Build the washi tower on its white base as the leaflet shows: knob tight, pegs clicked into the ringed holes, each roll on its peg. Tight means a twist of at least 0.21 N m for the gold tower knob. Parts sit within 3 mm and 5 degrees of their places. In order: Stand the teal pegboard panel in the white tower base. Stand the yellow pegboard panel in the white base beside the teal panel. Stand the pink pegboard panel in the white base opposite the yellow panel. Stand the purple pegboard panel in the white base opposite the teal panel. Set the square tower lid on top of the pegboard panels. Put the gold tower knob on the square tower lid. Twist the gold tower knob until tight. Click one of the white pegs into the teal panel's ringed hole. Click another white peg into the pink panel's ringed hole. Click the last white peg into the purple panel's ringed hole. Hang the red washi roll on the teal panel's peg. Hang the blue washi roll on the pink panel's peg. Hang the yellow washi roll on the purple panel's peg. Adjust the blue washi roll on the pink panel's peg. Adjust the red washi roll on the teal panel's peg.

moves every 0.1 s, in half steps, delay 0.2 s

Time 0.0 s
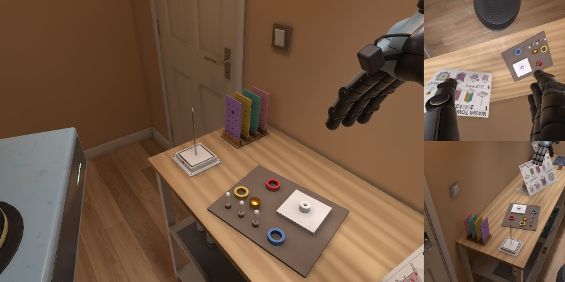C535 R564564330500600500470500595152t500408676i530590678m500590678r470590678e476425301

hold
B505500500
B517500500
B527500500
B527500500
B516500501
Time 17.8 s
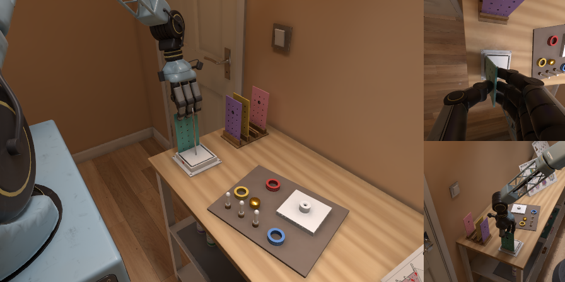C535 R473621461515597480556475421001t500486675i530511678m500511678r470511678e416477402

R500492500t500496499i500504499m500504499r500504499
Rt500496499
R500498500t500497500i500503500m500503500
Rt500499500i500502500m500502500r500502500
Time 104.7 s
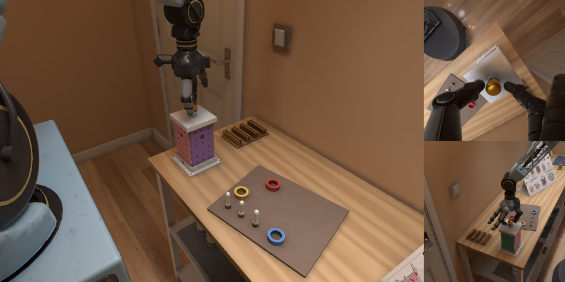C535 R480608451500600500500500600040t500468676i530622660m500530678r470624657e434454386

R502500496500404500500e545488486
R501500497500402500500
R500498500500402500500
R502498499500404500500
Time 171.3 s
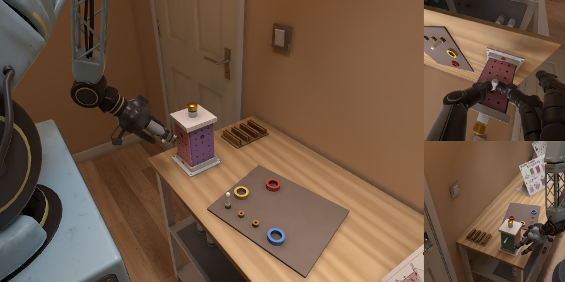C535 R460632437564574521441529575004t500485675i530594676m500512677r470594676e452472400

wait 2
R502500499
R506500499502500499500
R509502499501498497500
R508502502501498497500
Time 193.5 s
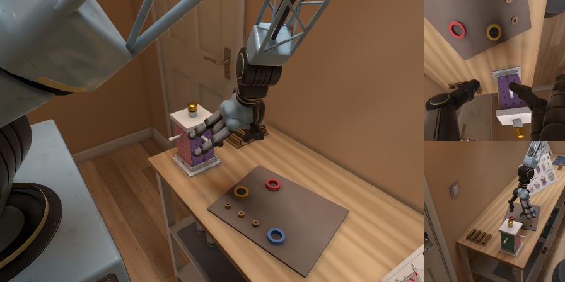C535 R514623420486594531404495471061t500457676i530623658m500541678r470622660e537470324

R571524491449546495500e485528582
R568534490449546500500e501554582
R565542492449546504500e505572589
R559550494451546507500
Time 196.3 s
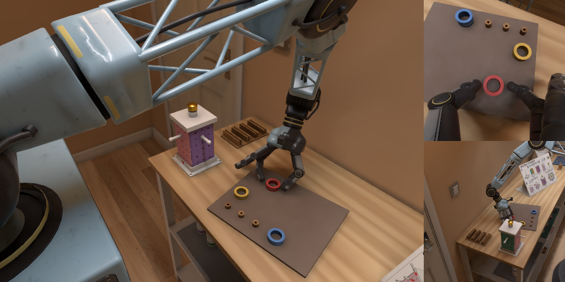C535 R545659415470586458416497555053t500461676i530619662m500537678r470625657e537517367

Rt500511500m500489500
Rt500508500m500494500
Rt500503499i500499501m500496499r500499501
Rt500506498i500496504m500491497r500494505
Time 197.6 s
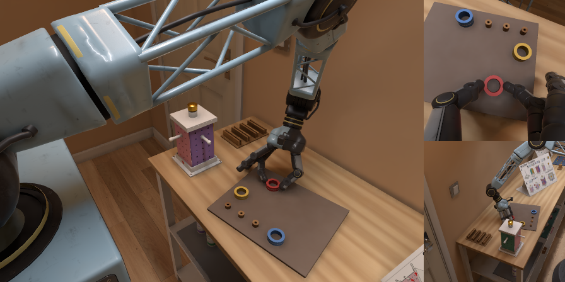C535 R545659415470586458416498555038t500467676i530608670m500528677r470609669e537517367

R498460501502504499500t500504499i500496502m500495499r500492504
R495446503505508497500i500499500r500497502e505450472
R486420508513520490500r500500499e520428435
R476396514519532485500i500502499r500503498e529410398
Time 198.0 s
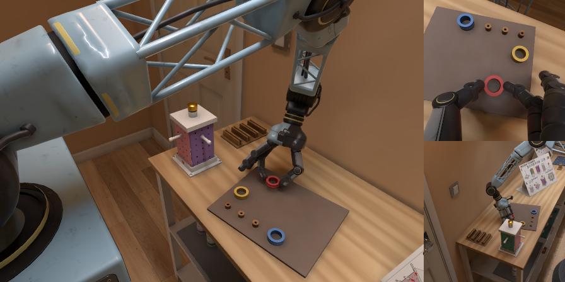C535 R544655415470586459417498556038t500467676i530599675m500529678r470600674e537513366

R467382519522540478500m500492498e527406383
R458384527524542474500t500505499i500499500m500491498r500501500e515412387
R453398534523542475500t500506498i500497501m500489497r500498502e495414420
R451412535519538477500t500507498i500496502m500488496r500496502e465406463
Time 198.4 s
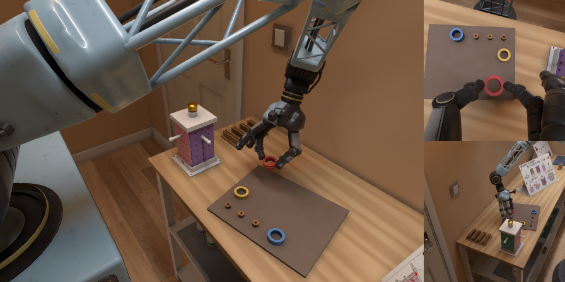C535 R540635418474593476430499571039t500467676i530601674m500529678r470600673e542495348

R449422539516536477500t500509498i500496502m500486496r500495502e438396497
R442430543514536473500m500486496e417394520
R438432545513536474500t500510498r500498501
R438442545511534475500
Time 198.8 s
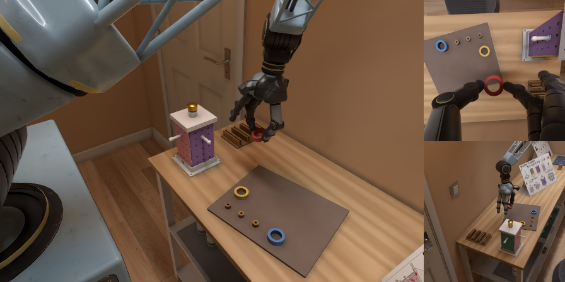C535 R530616426488599495453499588038t500467676i530597675m500529678r470597675e535474339

R441452546507532475500i500499500
R443460545505530476500
R444466544505528476500
R447472540503526477500
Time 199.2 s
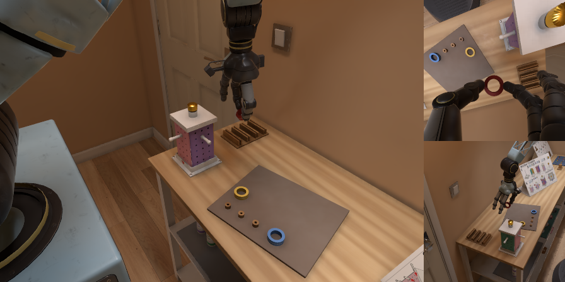C535 R518603436508600503477498597038t500468676i530595676m500529678r470595676e513455348

R445478541501524478500e424486556
R446480543500524479500
R446486543499524478500
R443490545497526479500
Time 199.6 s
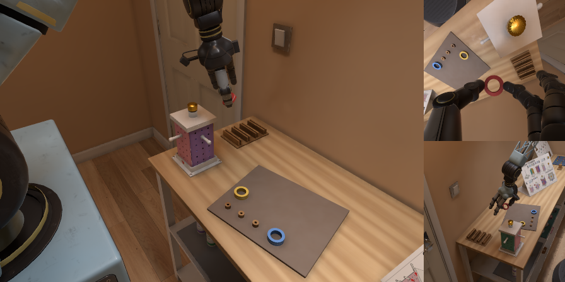C535 R507597445524597503496498600038t500468676i530595676m500529678r470595676e494449360

R439494547496526477500e451532568
R440500548496528477500e463546572
R437508550495530475500e451558584
R434514554492530474500e436566593
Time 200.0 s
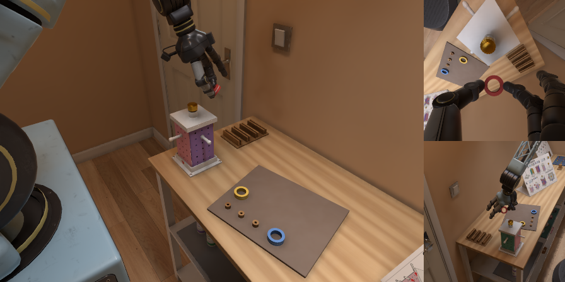C535 R495594454539592495515499599038t500468676i530595676m500529678r470595676e481452373

R430522554490530475500e428578595
R435532552490530476500e428592595
R440538548488530475500e429606592
R445544545487530477500e422612585
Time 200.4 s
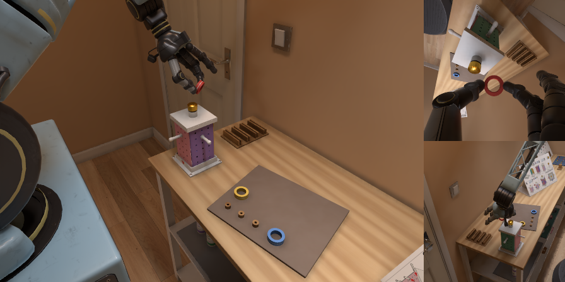C535 R481597465551584481537499593038t500468676i530595676m500529678r470595676e469465391

R453548539486528480500e415610572
R460552530487524482500e407610563
R463550528487524482500e408614553
R467552524489520485500t500508498m500488497r500499500e418614545
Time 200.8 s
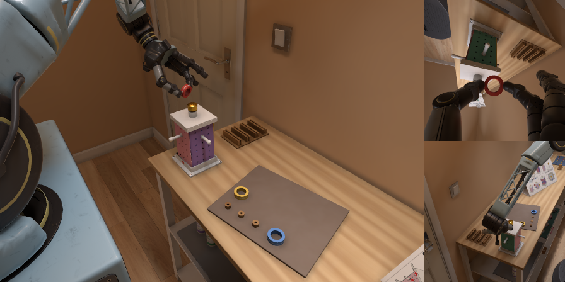C535 R470605474557572461557499582038t500468676i530595676m500529678r470595676e453488409

R478552517490516490500t500507498m500490497e434608534
R485550511491514492500m500488497e448606526
R485550511492514491500t500504499m500493498e456612521
R485552511492514491500t500506498m500490497r500501500e462620515
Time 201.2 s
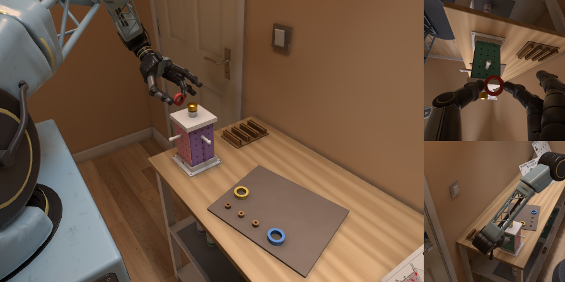C535 R463616479557562446569499572038t500468676i530595676m500529678r470594676e436512418

R490552506492512491500t500505499m500492498e481622511
R497552499492512493500t500507498m500490497
R504546491493510495500t500508498m500488497
R509526483495506496500t500509498m500487497
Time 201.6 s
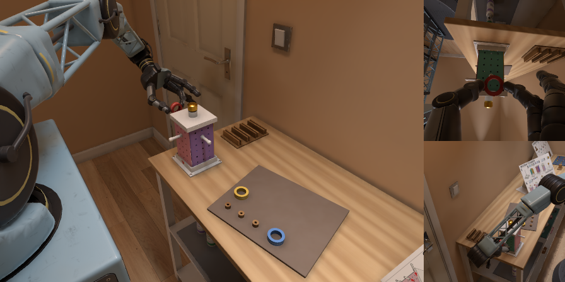C535 R460626481555555437576498565038t500467676i530595676m500529678r470595676e429536421

R513508479t500507498m500490497r500499500
R512498481t500505499m500493499r500500499
R509498488t500506499i500501500m500492498r500501500
R504500495t500504499m500494499r500502499
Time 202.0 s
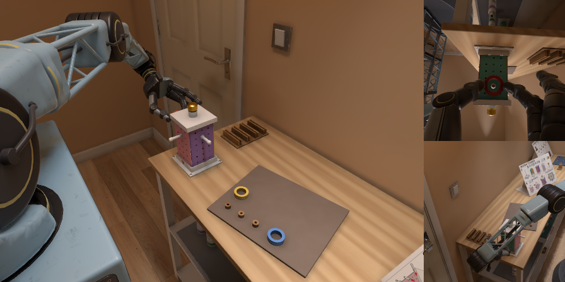C535 R461633478553551432579498561038t500467676i530595676m500529678r470595676e430546421

Ri500504499r500504499
Ri500505498r500504498
Rr500505498
Ri500503498r500504498
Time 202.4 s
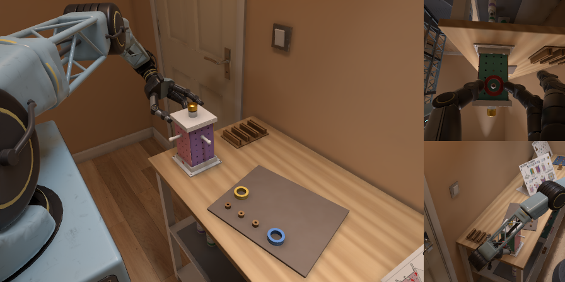C535 R462633476553551432579499561039t500467676i530597676m500529678r470596676e431542421

hold
hold
R504500495495500496500
R506500490489498493500
R509504483488498491500m500492498
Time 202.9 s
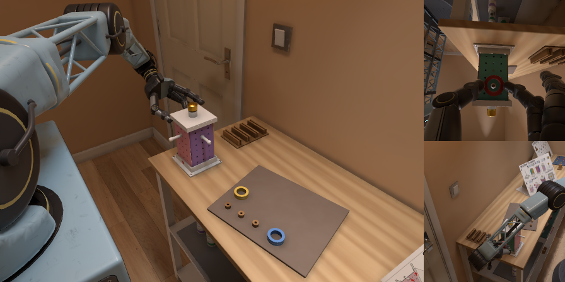C535 R462633476553551432579499561039t500467676i530601673m500529678r470602673e431542421

R513502479489500493500i500501500m500493498
R516504477493500495500
R516504477
R514506480
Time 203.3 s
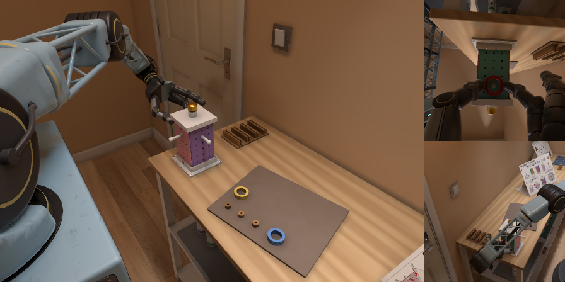C535 R464633473556543429579499561039t500467676i530602673m500529678r470602673e430547421

R510508485
R507506492i500499500r500499500
R504504495r500500499
hold
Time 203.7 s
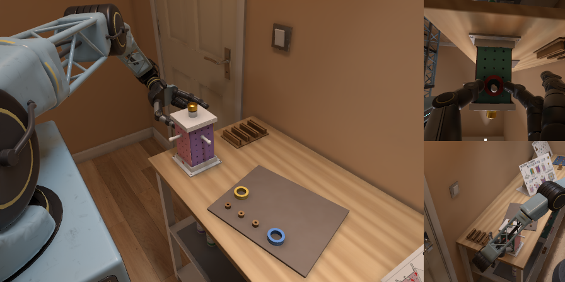C535 R467634469557541428579499562039t500467676i530603673m500529678r470602673e431543421

R501502497
hold
Rt500503499i500501500m500495498r500501500
Rt500501500i500501500m500498500r500500501
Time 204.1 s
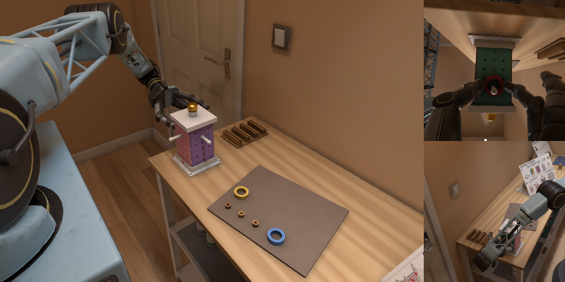C535 R468635468557541428579499562039t500467676i530601673m500529678r470601672e431542421

Rt500499500i500499500m500501500r500499500
Ri500499500
Rt500499500m500501500
Rt500499500m500501500
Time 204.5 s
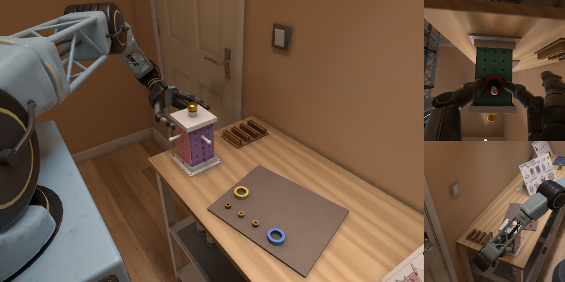C535 R468635468557541428579499562040t500466676i530602673m500530678r470602673e431542421

Rt500497500m500503500r500501500
Rt500493500i500508496m500507500r500508496
Rt500494500i500514492m500506500r500511494
Rt500497500i500516490r500517489
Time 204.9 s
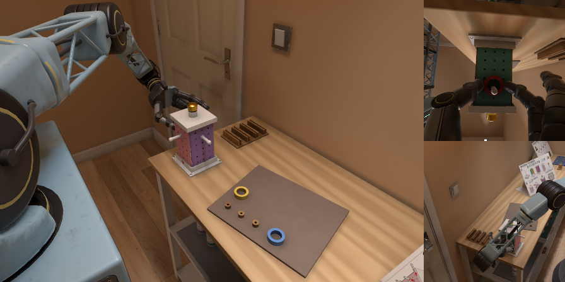C535 R468635468557541428579499562045t500464676i530601673m500532678r470601672e431542421

Rt500499500i500514490r500515490
Ri500510492r500512491
Ri500507494
Rr500504497
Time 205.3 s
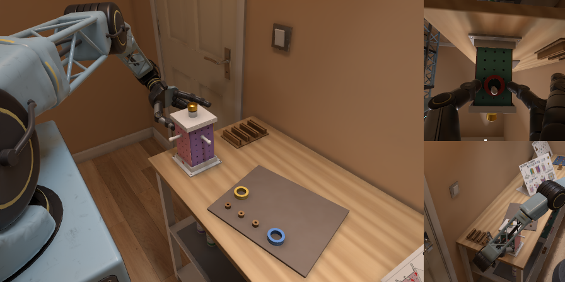C535 R468635468557541428579499562054t500460676i530619662m500538678r470619661e431542421

hold
Ri500502498
Ri500502498
hold
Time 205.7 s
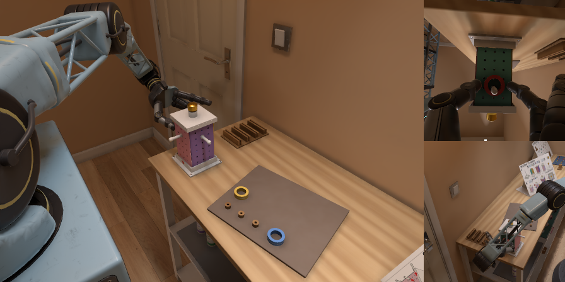C535 R468635468557541428579499562054t500460676i530623659m500538678r470625657e431542421

Ri500503497
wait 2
R497494506504500502500t500497500m500503500
R490488515507500505500t500496500m500504500
R483476522515500510500
R479466524522500515500
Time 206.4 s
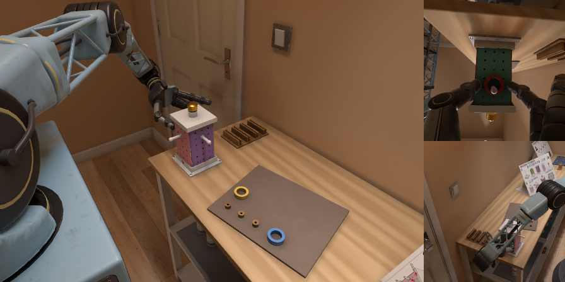C535 R467634469556543429579499562056t500460676i530622659m500539678r470624657e431542421

R483448522527502519500
R488436516528506521500
R491428512528508521500
R501424495526514517500
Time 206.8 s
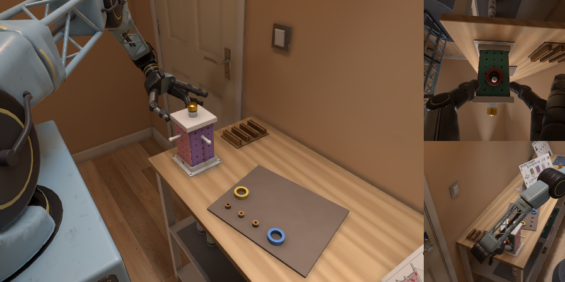C535 R463627474550559437579498561061t500457676i530622659m500541678r470624657e433527420

R519416473521522513500
R532416456519526512500
R541430444519528510500
R547444433519530510500
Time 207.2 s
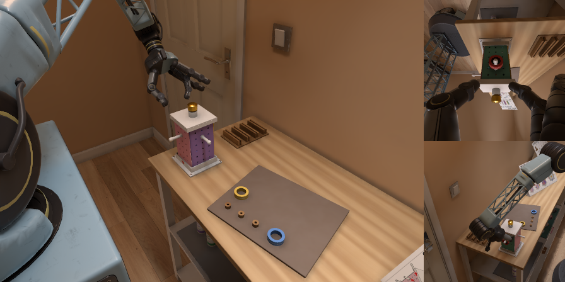C535 R465611472536574444586497551061t500457676i530622659m500541678r470624657e440500414

R554458422522532510500
R564472412524534509500e568390421
R570488402527536507500e568398417
R572504396529536506500
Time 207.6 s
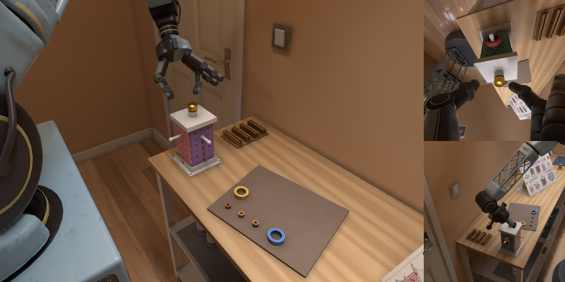C535 R475600457519585450595496530061t500457676i530622659m500541678r470624657e451474401

R573516391528538505500
R571524392529538502500
R571532394530538499500
R570540397529536497500
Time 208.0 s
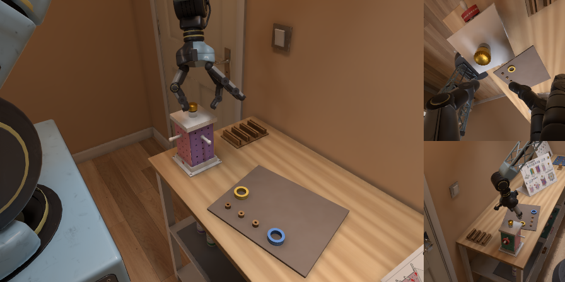C535 R490602436504594466600496503061t500457676i530622659m500541678r470624657e464455384

R570546397529536495500
R568550398530538492500
R564552398529538490500
R563556401528536488500
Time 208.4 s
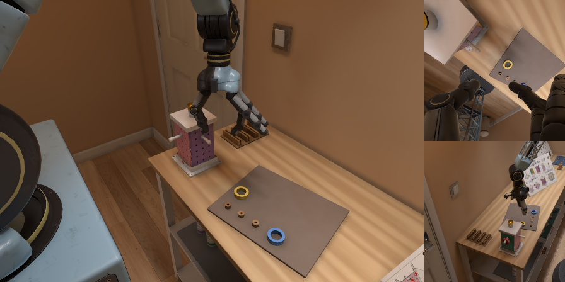C535 R504612414500599486597496475061t500457676i530622659m500541678r470624657e473446370

R564560403527536487500
R562564404526538485500
R560566403525538483500
R559568406523536480500
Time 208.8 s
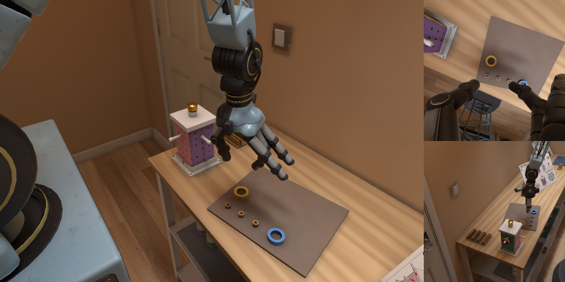C535 R518624394507600505586496449061t500457676i530622659m500541678r470624657e485445362

R557566411521534481500e590558492
R550562423516528484500e585562495
R541556435511520487500e575562494
R533546449507514489500e560554495
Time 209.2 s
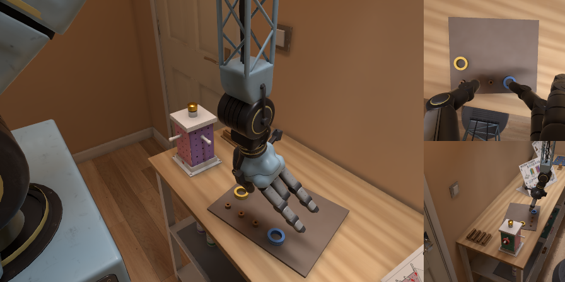C535 R531637375523596517569497428061t500457676i530622659m500541678r470624657e504454358

R525534463505510493500e545542497
R517524474504508495500e531530498
R510516485
R505506493
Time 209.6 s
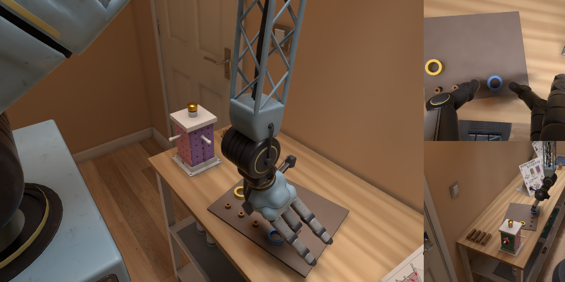C535 R538646365531593519561496421061t500457676i530622659m500541678r470624657e517465356

hold
hold
hold
R497518502502502499500t500503500i500503497m500497500
R495534503t500502500i500502498
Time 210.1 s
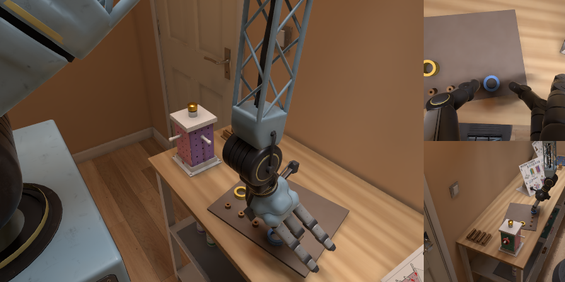C535 R539647363531593520560496420061t500457676i530622659m500541678r470624657e520467356

R496538505t500506499i500500499m500491498r500498502
R499530503t500502500i500503497m500498500r500500499
R498524501t500504499i500503497m500495499r500499500
R499524498t500500501m500502501r500502498
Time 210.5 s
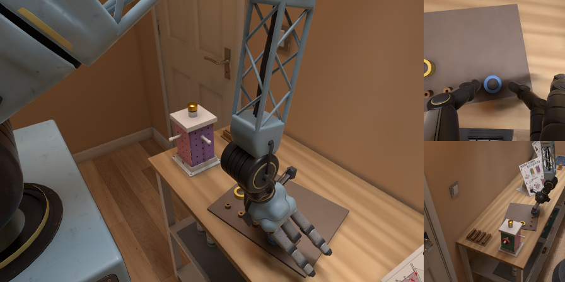C535 R538653364532593520560497420056t500459676i530621661m500538678r470624658e523473358

R500520500i500505496r500505496
R500514500t500499500r500505496
R500506500
Ri500504496
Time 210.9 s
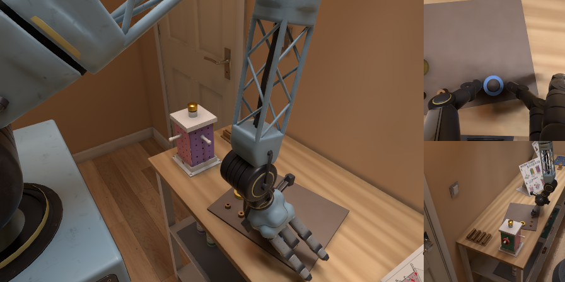C535 R538658364532593520560497420052t500461676i530620661m500536678r470621660e526478360

hold
Rt500501500i500502498m500498500
Rt500505501m500494500
Rt500508501m500491500
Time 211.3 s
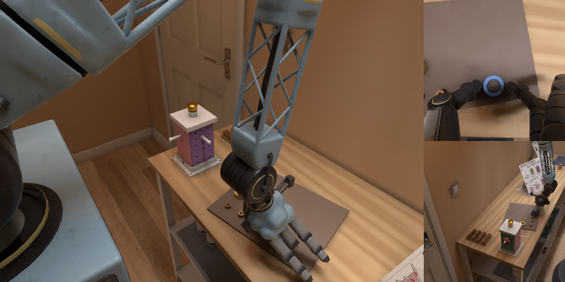C535 R538659364532593520560497420053t500460675i530622660m500537678r470623658e526479360

Rt500511500m500489500
Rt500513500m500495500
Rt500502499m500499499
Rt500504498i500502498m500493497r500500499
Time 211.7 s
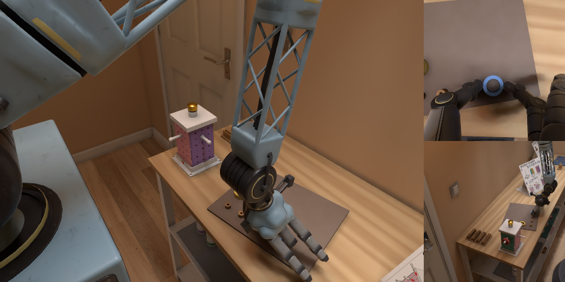C535 R538658364532593521560497420042t500464677i530621660m500529679r470623658e526479360

Rt500507497i500498501m500486495r500496503
Rt500510497i500494505m500483495r500492506
Ri500492506m500486496r500492506
Ri500494505r500495504
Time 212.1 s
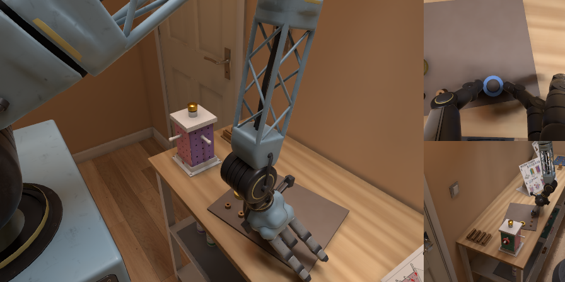C535 R538659364532593521560497420040t500465676i530618663m500528677r470618663e526479360

Ri500495503r500498501
Ri500498501
R500500500r500499500
R500490500i500495503r500495503
